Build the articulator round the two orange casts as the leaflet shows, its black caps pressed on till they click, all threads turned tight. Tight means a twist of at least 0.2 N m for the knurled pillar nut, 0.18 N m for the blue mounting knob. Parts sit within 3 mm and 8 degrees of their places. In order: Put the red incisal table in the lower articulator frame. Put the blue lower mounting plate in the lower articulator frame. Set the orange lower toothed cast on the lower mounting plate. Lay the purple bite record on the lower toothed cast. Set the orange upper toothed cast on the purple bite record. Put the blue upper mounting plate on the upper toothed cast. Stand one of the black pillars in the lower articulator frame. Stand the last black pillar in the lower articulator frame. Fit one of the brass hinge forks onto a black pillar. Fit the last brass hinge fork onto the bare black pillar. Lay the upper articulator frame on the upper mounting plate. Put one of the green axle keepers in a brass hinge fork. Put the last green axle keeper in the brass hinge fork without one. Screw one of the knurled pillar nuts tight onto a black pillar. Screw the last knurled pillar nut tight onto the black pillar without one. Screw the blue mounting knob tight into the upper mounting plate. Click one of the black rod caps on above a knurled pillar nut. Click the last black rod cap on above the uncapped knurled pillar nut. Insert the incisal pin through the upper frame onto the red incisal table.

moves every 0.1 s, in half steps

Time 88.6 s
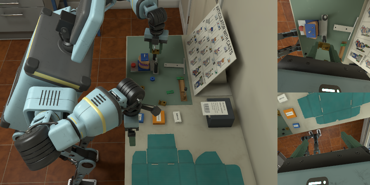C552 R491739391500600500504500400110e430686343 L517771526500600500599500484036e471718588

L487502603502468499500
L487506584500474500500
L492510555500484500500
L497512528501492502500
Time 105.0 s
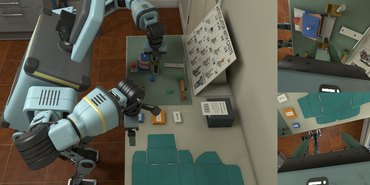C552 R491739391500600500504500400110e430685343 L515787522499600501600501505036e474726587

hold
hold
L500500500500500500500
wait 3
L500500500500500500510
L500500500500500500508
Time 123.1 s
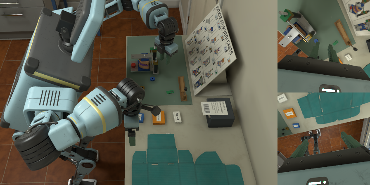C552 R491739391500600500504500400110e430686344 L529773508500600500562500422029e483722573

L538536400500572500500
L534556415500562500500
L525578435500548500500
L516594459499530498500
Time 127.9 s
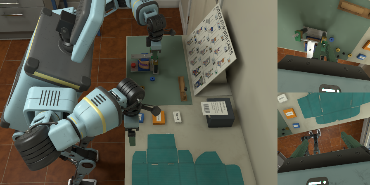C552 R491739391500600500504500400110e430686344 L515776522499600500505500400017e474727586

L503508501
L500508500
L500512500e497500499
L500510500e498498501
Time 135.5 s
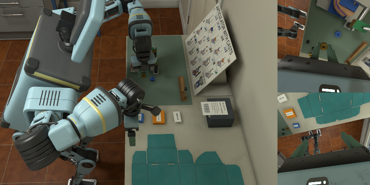C552 R491739391500600500504500400110e430686344 L501786500500600499596500526023e483727575

L516452551501424502500e471470537
L518462550500422500500e472478534
L518470550500422500500e470480535
L518474550500424500500
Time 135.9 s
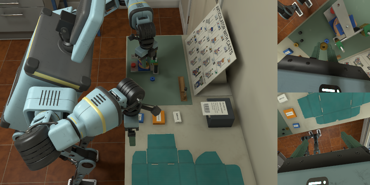C552 R491739391500600500504500400110e430686343 L505778512500600499565501576023e476722583

L516480551501424502500
L518480550500422500500
L518482550500422500500
L518484550500424500500
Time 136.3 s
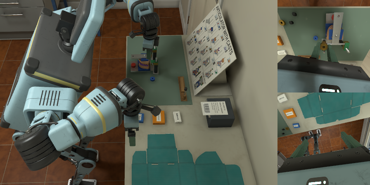C552 R491739391500600500504500400110e430686343 L509774523500600499512501599023e470721589

L516486551501424502500e473490524
L516486551501422502500e475490521
L518486550500422500500e475492521
L518488550500422500490
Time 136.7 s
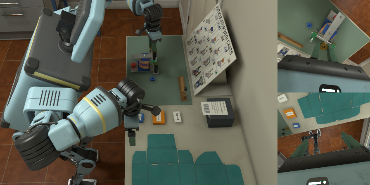C552 R491739391501600500504500400110e430686344 L513771534500600498455501589023e465719594

L518492550500424500500
L517496549501426502500
L512500542503436501500
L510508534502448499500
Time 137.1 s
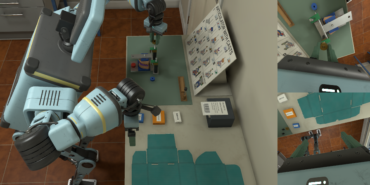C552 R491739391500600500504500400110e430686343 L516770543499600499419500559023e461719598

L508516521500468500500
L504518510500488500500
L501512502500496500500
hold
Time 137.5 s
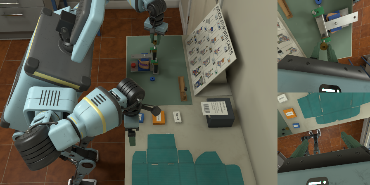C552 R491739391500600500504500400110e430686343 L517773546500600499411500545023e460721599

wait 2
L500500500
L500504500
L499506503
L499508503e495498503
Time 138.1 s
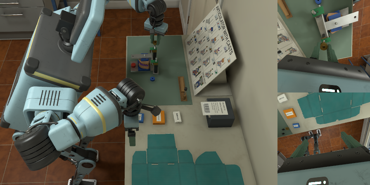C552 R491739391500600500504500400110e430686343 L517774546500600499411500546023e460721599

L500508500e498498501
L498508497e500500500
L500508496
L499510498
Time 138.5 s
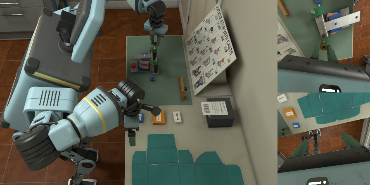C552 R491739391500600500504500400110e430686344 L516776546500600499411500546023e460721599

L500508500
L500510500
L500510500
L499510498
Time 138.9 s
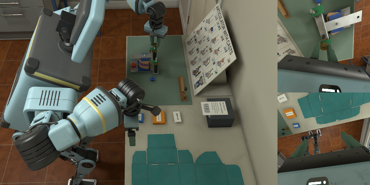C552 R491739391500600500504500400110e430686344 L516778546500600499411500546023e460722599

L499510498
L499510498
L499508498
L499508498
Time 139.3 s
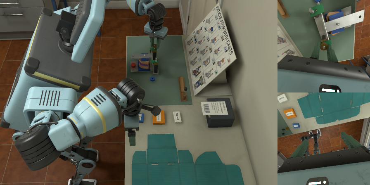C552 R491739391500600500504500400110e430686344 L516780546500600499411500546023e460723599

L501508497
hold
L500500500500500500500
L499500498
hold
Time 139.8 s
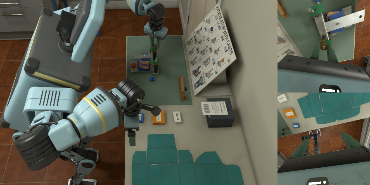C552 R491739391500600500504500400110e430686344 L516780546500600499411500546023e460723599

hold
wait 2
L501500497500526500500
L501500497500554500500
L501500497500582500500
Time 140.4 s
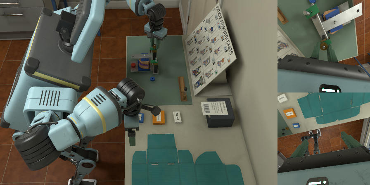C552 R491739391500600500504500400110e430686344 L516780546500600499421500562023e460724599

L501500497500606500500e503502498
L501500497500618500500
L501500497500618500500
L501500497500618500500
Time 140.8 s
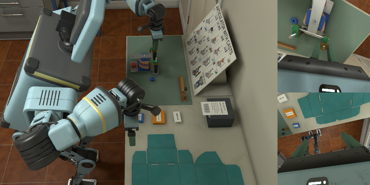C552 R491739391500600500504500400110e430686344 L516781546500600499492501600023e460725599

L501500497501618502500e503502498
L501500497501620502500
L501500497500620500500
L501500497500618500500e502502499
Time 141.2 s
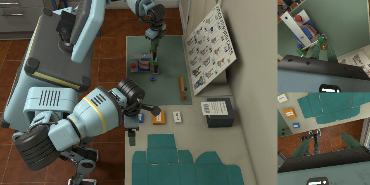C552 R491739391500600500504500400110e430686344 L516781546499600501573500569023e461726599

L501500497500618500500
L501500497498618501500
L501500497499620503500e502502499
L501500497500620500500
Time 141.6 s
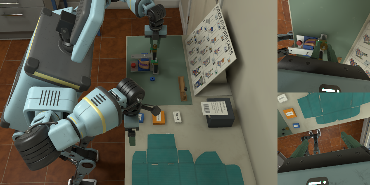C552 R491739391500600500504500400110e430686344 L516781546500600501599500487023e461727599

L501500497500618500500
L501500497501618502500e500500500
L501500497501618502500
L501500497501618502500
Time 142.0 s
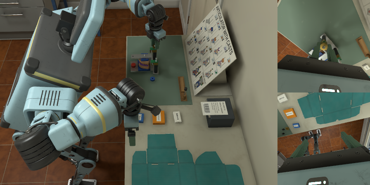C552 R491739391501600500504500400110e430686344 L516781546501600501552500415023e460728599

L501500497501618502500
L501500497501620502500e500502500
L501500497500616500500
L501500497500594500500
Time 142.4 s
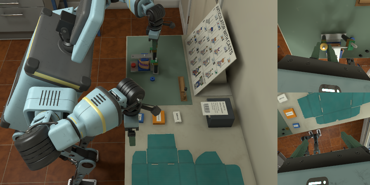C552 R491739391500600500504500400110e430686344 L516781546502600500468500405023e460729600

L501500497501568502500
L501500497500536500500
L501500497500512500500
hold
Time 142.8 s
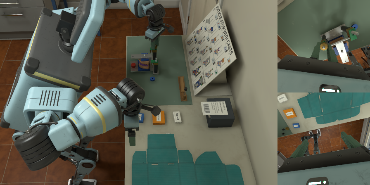C552 R491739391500600500504500400110e430686344 L516781546501600500440501420023e460730600

hold
L500500500
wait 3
L500500500500500500510
hold
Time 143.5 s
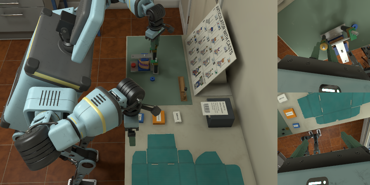C552 R491739391500600500504500400110e430686344 L516781546501600500440500420031e460730600

hold
hold
L500500500500492500500
L501500497500470500500
L501500497500444500500
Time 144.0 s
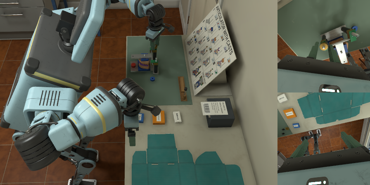C552 R491739391500600500504500400110e430686344 L516781546501600500449500414033e460730600

L500500500500416500500
L500500500499396498500e500496500
L500500500499388498500
Re498498501 L500500500500388500500e502492499
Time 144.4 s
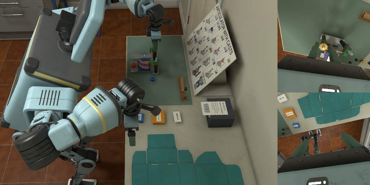C552 R491739391500600500504500400110e430685344 L516781546501600500519500402033e461729600

L500500500500390500500
L500498500500388500500
L500500500500388500500e498496501
L500500500499388498500
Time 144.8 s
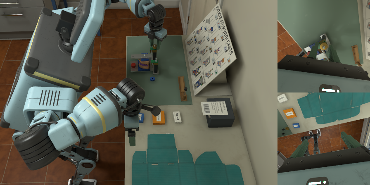C552 R491739391500600500504500400110e430685344 L516781546500600501580501440033e461728599

L500500500499388498500
L498502501500388500500e499492498
L500500500500388500500
L500498500500388500500
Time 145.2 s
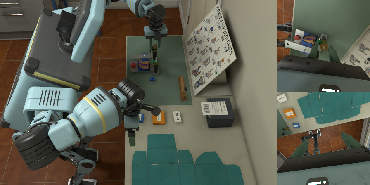C552 R491739391500600500504500400110e430685344 L516781546499600501595500531033e461727599

L500500500500390500500
L500502500500388500500e497496502
L500500500500388500500
L500498500502388499500
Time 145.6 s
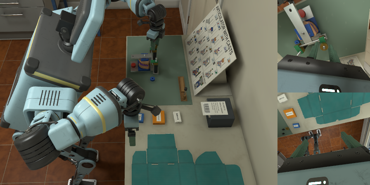C552 R491739391500600500504500400110e430685344 L516781546499600500550501587033e461727599

L500500500502390499500e499490498
L500500500499388498500
L500500500499388498500
L500500500500390500500
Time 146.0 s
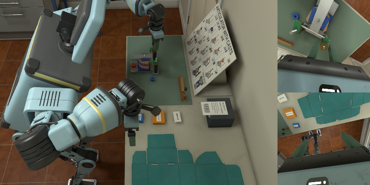C552 R491739391500600500504500400110e430686344 L516781546500600499458501591033e460726599

L499500498500388500500e501490497
L500500500500388500500
L500500500500388500500
L500500500500396500500
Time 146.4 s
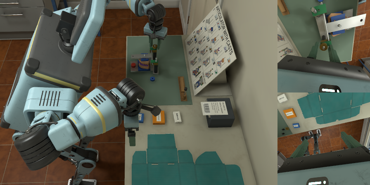C552 R491739391500600500504500400110e430686344 L516781546500600499408501539033e460725599

L500500500500420500500
L500500500500446500467e501490497
L500500500500474500500
hold
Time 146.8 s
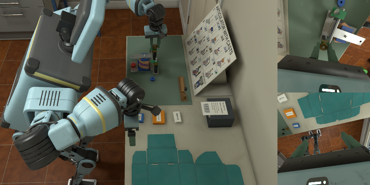C552 R491739391500600500504500400110e430686344 L516781546501600499401500486023e460723599

L500500500500500500500
L500500500500508500500
L500500500500530500500
L500500500500556500500
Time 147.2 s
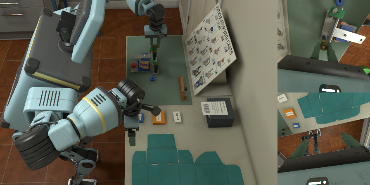C552 R491739391500600500504500400110e430686344 L516781546500600499400500495023e460724599

L500500500500584500500
L500500500500602500500
L500500500500608500500e502502499
L500500500500610500500
